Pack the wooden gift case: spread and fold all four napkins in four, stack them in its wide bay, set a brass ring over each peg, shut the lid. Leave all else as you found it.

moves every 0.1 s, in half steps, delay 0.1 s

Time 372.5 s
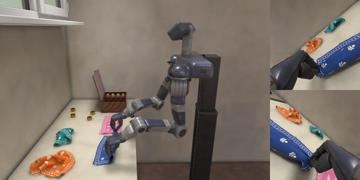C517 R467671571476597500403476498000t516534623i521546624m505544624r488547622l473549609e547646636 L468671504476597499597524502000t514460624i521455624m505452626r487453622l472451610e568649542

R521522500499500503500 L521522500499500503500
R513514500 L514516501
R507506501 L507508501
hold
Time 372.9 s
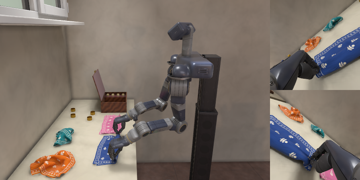C517 R470675571474597499403474498000t516534623i521546624m505544624r488547622l473549609e552648636 L470675504475597499597525502000t514460624i521455624m505452626r487453622l472451610e569647547

hold
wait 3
L503496501501500502500
hold
hold
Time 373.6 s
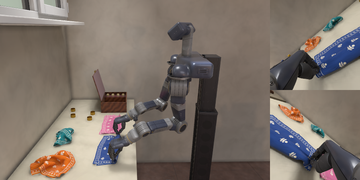C517 R470675571475597499403474498000t516534623i521546624m505544624r488547622l473549609e552648636 L470675504474597499597526502000t514460624i521455624m505452626r487453622l472451610e569647547

hold
R505500502 L504500500
R510502502 L506500499
R513502500 L511500499
R516500500 L513500500
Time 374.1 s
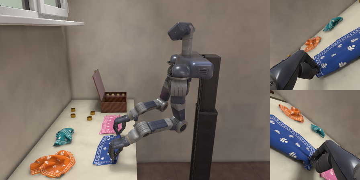C517 R471675571474597499403474498000t516534623i521546624m505544624r488547622l473549609e554649636 L471675504474597499597526502000t514460624i521455624m505452626r487453622l472451610e569647548

R520502503 L516502500
R523504501 L519502501
R523502501 L519502501
R523502501 L518502500
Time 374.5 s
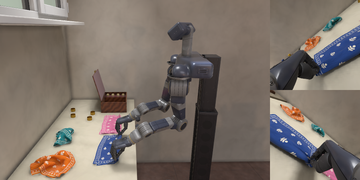C517 R475676571475597499403474498000t516534623i521546624m505544624r488547622l473549609e559650635 L474675504474597499597526502000t514460624i521455624m505452626r487453622l472451610e570645552

R521502500 L516502500
R518500500 L513502500
R514500501e513502500 L511502499
R512502501 L509500500
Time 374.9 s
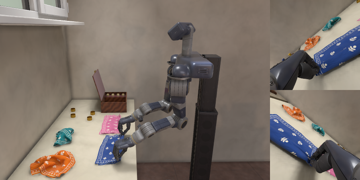C517 R479676571474597499403474498000t516534623i521546624m505544624r488547622l473549609e564651634 L477676504474597499597526502000t514460624i521455624m505452626r487453622l472451610e571644554

hold
hold
hold
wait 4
R504498500 L506500499
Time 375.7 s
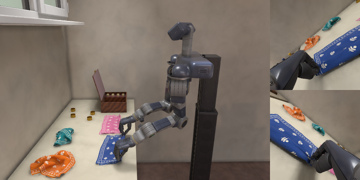C517 R480676571475597499403474498000t516534623i521546624m505544624r488547622l473549609e564651634 L478676504474597499597526502000t514460624i521455624m505452626r487453622l472451610e571644554

R511498499 L510500497499500498500
R519498497501500497500 L514498497500500496500
R523498497500500496500 L519498497501500493500e495498507
R528500497499500494500 L523498497501500493500
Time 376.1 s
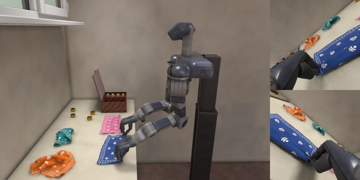C517 R483676571476597499403476498000t516534623i521546624m505544624r488547622l473549609e567652633 L481676504477597499597523502000t514460624i521455624m505452626r487453622l472451610e571643555

R529500496501500493500 L526498497501500493500
R532498496502500495500 L528498497501500493500
R532498496500500496500 L528500497500500491500
R532498496499500494500 L528500497500500491500
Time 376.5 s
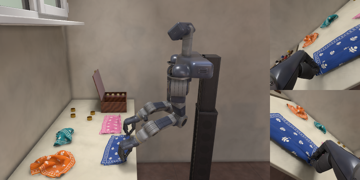C517 R489676570481598499402481498000t516534623i521546624m505544624r488547622l473549609e572653631 L486676503483599500599517502000t514460624i521455624m505452626r487453622l472451610e571642557

R531498495501500493500 L527498495501500493500
R528498497502500495500 L523500497499500494500
R523498497500500496500 L519500497499500494500
R520498499500500496500 L517498498500500496500
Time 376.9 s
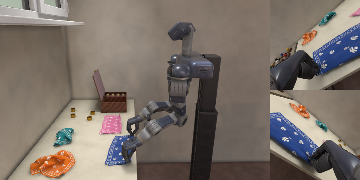C517 R495676569485599500401485498000t516534623i521546624m505544624r488547622l473549609e576653629 L491676502488599499599512502000t514460624i521455624m505452626r487453622l472451610e572642558

R513500500 L512498498501500497500
R509500500
hold
L502500499
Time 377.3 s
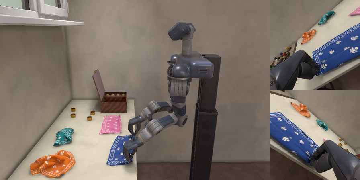C517 R497676569486599500401486498000t516534623i521546624m505544624r488547622l473549609e578653628 L493676502489599500599511502000t514460624i521455624m505452626r487453622l472451610e572642558

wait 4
L504500498
hold
hold
hold
R496486500 L498486501
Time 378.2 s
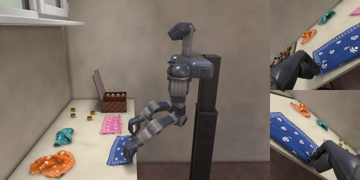C517 R497676569486599500401486498000t516534623i521546624m505544624r488547622l473549609e578653628 L493676502489599500599511502000t514460624i522455624m505452626r487453622l472451610e572642558

R489474501 L494472501
R481458503 L487456500499500503500e491512482
R474446503 L480444501500500504500e488518473
R465434503499500503500 L473434501500500504500e488524452
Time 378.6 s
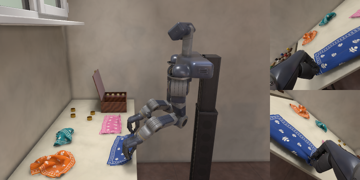C517 R494669569486599500401486498000t516534623i521546624m505544624r488547622l473549609e561651634 L491669502488599500599512502000t514460624i522455624m505452626r487453622l472451610e570644554

R460426501500500504500 L468426499499500507500e486530431
R455426501500500504500 L463424499500500509500e483534414
R452428503501500506500 L460426501500500509500
R450430504500500509500 L456430503500500509500
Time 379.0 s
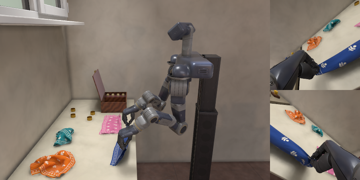C517 R482652569482598500402482498000t516534623i521546624m505544624r488547622l473549609e542645634 L481652502482598499598518502000t514460624i522455624m505452626r487453622l472451610e567651535

R450430504498500510500 L454432502499500512500
R447434503499500512500e444464501 L451434501500500513500
R443440503500500513500 L447440503500500513500
R434450504500500513500 L437450504500500513500
